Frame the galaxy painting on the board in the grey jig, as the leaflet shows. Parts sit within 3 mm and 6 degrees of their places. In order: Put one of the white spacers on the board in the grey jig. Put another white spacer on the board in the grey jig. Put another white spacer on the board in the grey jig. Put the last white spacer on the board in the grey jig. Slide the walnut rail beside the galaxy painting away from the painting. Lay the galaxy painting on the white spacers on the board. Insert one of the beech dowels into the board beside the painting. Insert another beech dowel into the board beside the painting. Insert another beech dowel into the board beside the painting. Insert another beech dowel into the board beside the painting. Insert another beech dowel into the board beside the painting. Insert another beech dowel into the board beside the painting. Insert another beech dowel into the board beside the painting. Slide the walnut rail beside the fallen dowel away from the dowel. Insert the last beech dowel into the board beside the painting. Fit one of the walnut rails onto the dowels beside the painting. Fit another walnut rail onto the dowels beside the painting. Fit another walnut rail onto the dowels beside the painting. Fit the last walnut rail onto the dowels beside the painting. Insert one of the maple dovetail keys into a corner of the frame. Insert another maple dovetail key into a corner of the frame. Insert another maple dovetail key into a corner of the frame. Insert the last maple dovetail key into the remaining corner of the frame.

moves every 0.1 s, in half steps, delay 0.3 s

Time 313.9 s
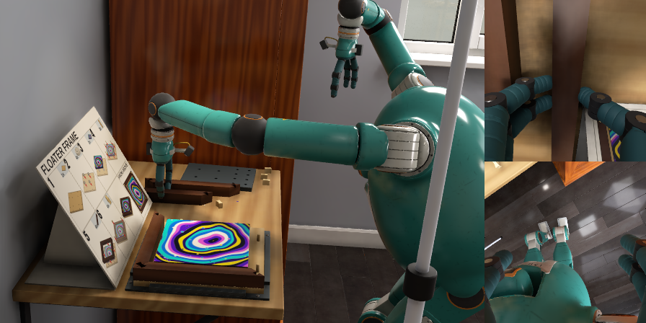C521 R579612700500600500548500587112t500435645i512564647m488565646e611573764 L454674640500600500498500400022t500520644i512481646m488481646e511615593

L500474500
L504460499
L520436499
L542418499
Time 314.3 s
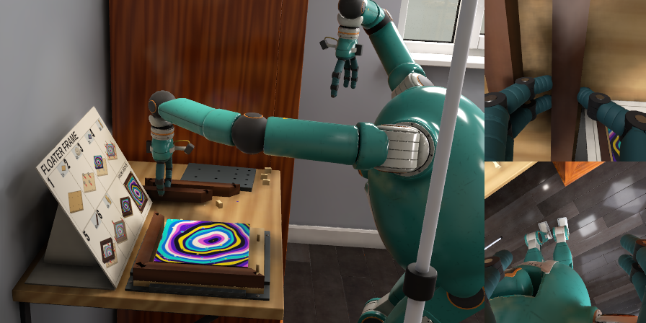C521 R579612700500600500548500587112t500435645i512564647m488565646e611573764 L454671640500600500498500400021t500520644i512481646m488481646e511614593

L573434499
L596462495
L607484473
L607494449
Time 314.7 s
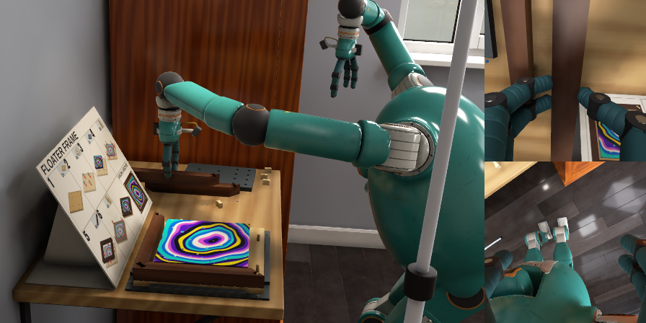C521 R579612700500600500548500587112t500435645i512564647m488565646e611573764 L458660640500600500498500400021t500520644i512481646m488481646e511608588

L590500417e529486386
L568502392
L546504381
L534510381
